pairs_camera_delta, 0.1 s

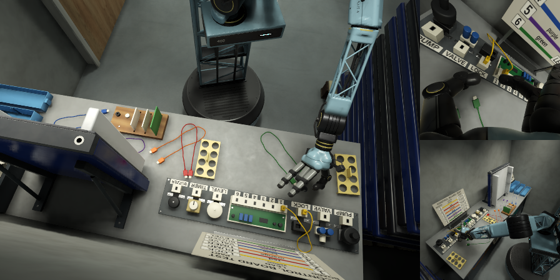R 391 196 997, -16 94 32, -90 -1 -43, 34, tips 0 -30 158, 30 125 157, 0 28 160, -30 125 157. Base. Camera 1140, -3 -37 -93

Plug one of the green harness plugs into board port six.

position x=-6 y=-5 z=+7 rotation rx=+6.0 ry=-12.9 rz=-8.0 thumb thumb_x=+0 thumb_y=+0 thumb_z=+0 index index_x=+0 index_y=+0 index_z=+0 middle middle_x=+0 middle_y=+1 middle_z=+0 ring ring_x=+0 ring_y=+1 ring_z=+0 | base forward=+0 left=+0 turn_left=+0.0
